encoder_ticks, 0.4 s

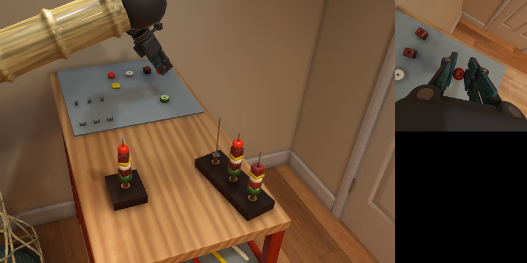R joints 109 6 62 96 73 59 90, 791 198 114, 51 7 -86, 14 -99 0, 25. Torso joints 632. Base. Camera 305 -1060 803, 37 72 -59, 91 -42 5
3289,2116,2755,3136,2881,2718,3069,25,632,0,0,2048

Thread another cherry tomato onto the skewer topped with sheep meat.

3336,2229,2743,3220,2893,2709,3026,24,632,0,0,2048
